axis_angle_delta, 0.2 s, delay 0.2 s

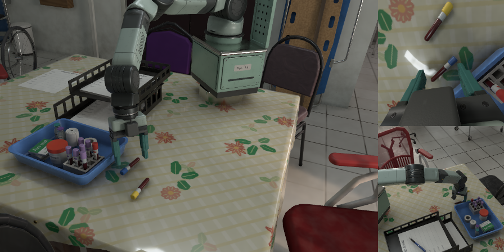R 501 374 790, -2 18 -98, 100 7 0, 70. Camera 663 1093 1316, -37 -78 -50, -92 40 5

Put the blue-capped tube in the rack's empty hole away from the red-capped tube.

position: 0.0 0.0 -2.1; rotation: -0.33 -0.06 0.94 1.2; gripper: 6.7
